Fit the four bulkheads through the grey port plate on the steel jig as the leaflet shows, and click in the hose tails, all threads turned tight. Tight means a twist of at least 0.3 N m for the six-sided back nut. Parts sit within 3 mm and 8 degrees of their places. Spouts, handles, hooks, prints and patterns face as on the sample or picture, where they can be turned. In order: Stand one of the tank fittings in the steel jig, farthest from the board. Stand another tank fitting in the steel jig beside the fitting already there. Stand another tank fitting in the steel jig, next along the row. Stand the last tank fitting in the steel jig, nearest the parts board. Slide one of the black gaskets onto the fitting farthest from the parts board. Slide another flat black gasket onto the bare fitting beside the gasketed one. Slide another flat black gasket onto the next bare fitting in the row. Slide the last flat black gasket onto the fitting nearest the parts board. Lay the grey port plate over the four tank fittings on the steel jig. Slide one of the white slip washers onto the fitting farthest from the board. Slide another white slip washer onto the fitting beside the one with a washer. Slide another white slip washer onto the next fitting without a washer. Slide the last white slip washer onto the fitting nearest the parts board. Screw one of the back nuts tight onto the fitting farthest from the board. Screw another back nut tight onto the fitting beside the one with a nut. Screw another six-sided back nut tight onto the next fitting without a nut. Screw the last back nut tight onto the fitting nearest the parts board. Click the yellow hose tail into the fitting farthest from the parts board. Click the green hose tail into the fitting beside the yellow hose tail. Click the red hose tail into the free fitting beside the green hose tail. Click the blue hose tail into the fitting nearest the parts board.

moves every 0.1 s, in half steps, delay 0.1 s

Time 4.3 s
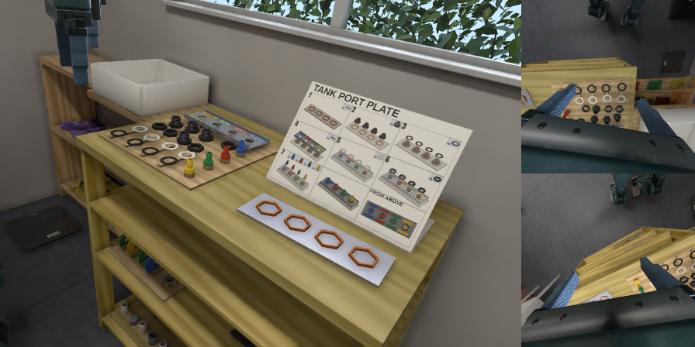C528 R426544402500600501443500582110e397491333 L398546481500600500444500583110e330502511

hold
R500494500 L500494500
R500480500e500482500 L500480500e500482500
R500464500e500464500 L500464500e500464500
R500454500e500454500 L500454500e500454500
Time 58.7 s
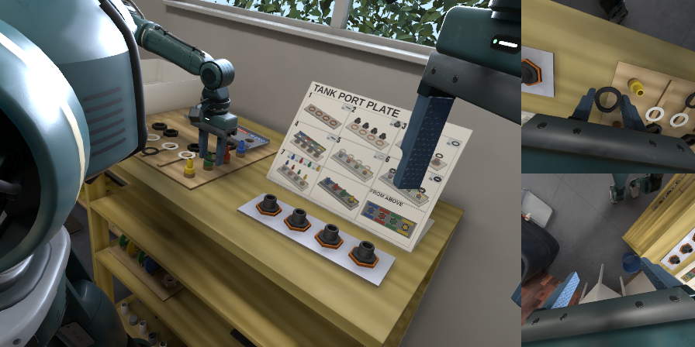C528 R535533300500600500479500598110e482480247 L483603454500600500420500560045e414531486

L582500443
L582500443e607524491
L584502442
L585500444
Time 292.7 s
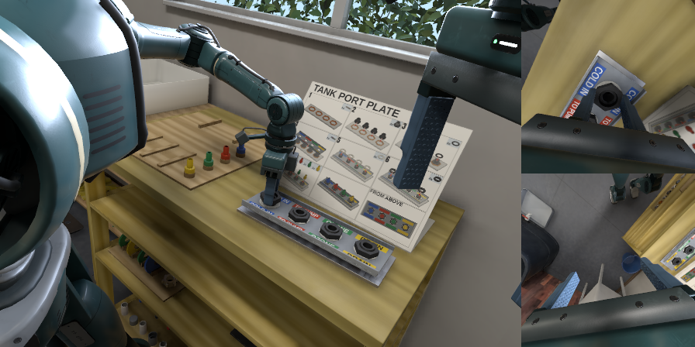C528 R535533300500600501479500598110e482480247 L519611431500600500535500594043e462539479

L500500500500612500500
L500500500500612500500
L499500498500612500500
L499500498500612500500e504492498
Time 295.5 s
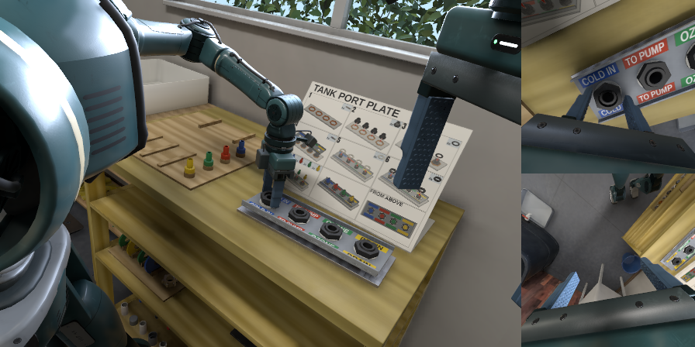C528 R535533300500600501479500598110e482480247 L519611431500600500536500407055e463536478

L500500500498388501500e498502501
L500500500498390501500
L500500500500390500500
L500500500500388500500
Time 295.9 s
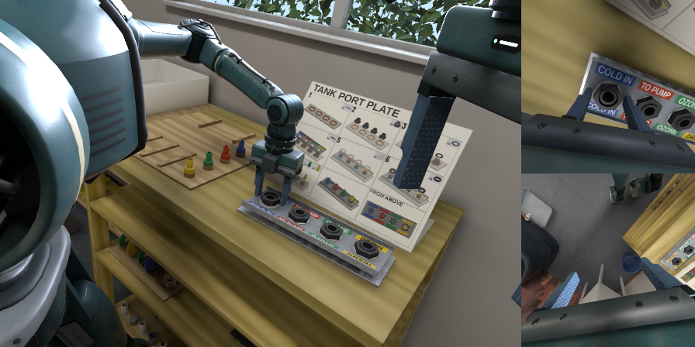C528 R535533300500600501479500598110e482480247 L519611431500600499592499461055e463536478

L500500500500388500500e500500500
L500500500498388501500
L500500500498388501500
L498502501498388501500
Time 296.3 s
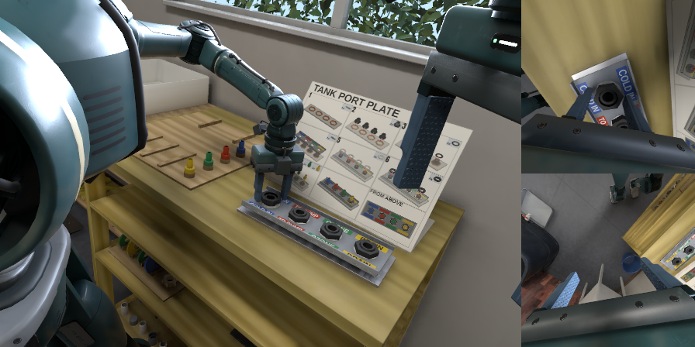C528 R535533300500600501479500598110e482480247 L519611431501600500592500540055e463537478

L500500500500390500500
L500500500500390500500e500500500
L500500500500388500500
L500500500498388501500
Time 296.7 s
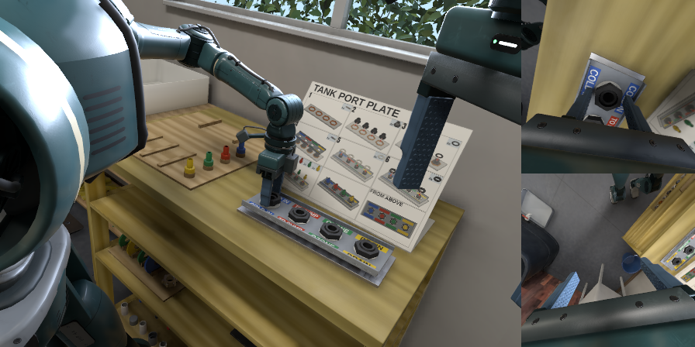C528 R535533300500600501479500598110e482480247 L519611431501600500535500594055e462539479

L500500500498388501500
L500500500498388501500e498504501
L500500500500390500500
L500500500500390500500
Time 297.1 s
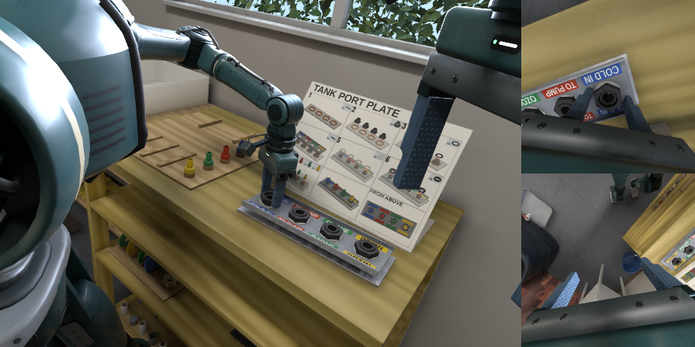C528 R535533300500600501479499598110e482480247 L519611431500600500456501590055e462540479

L500500500500388500500
L500500500498388501500e498502501
L500500500498388501500
L500500500500396500500
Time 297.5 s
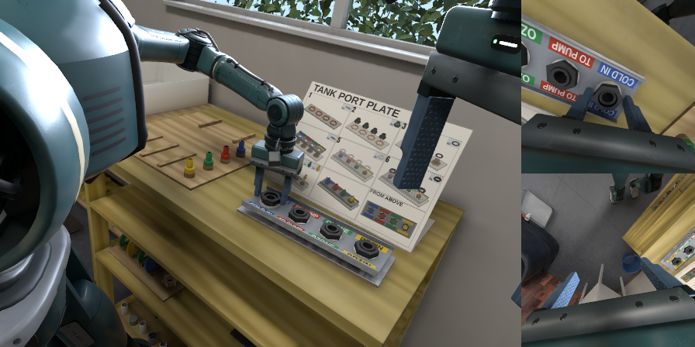C528 R535533300500600501479499598110e482480247 L519611431500600500405500531055e462541478

L500500500500434500500
L500500500500474500500
hold
L500500500500500500481
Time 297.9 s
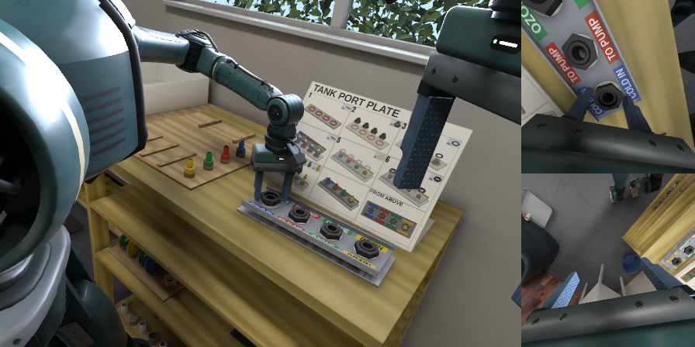C528 R535533300500600501479499598110e482480247 L519611431500600500402500482055e462542478

hold
L500500500
hold
L500500500500508500500
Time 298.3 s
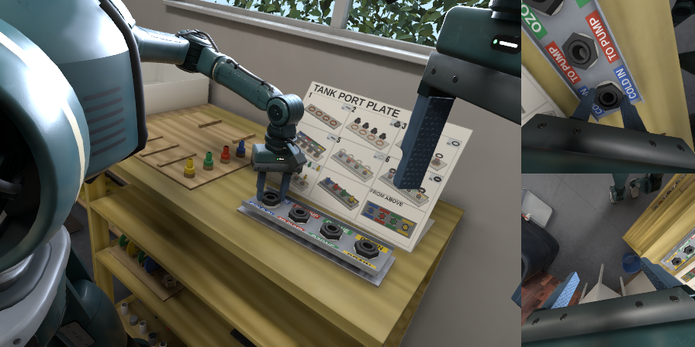C528 R535533300500600501479500598110e482480247 L519611431500600500402500481044e462542478

L500500500500546500492
L500500500500586500500e501488502
L500500500502606499500
L500502500502610499500
